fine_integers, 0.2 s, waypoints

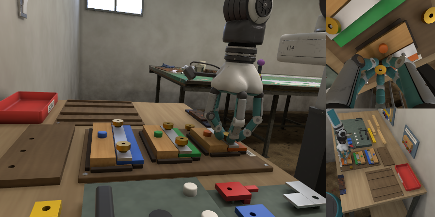R 410 104 38, 0 0 -100, -100 -8 0, 23, tips 0 -20 147, 18 -6 147, 11 16 147, -12 16 147, -19 -6 147. Base. Camera 672 543 195, -24 -94 -23, -97 23 8
40951,10377,3815,23060,-21320,-59,2308,0,-1965,14657,1794,-574,14706,1142,1557,14723,-1179,1574,14652,-1851,-612,14709,0,0,0

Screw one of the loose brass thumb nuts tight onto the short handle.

40938,10358,3817,23092,-21302,-72,656,0,-1604,14459,1128,-365,14345,728,956,14364,-774,1114,14402,-1146,-408,14346,-11,6,3
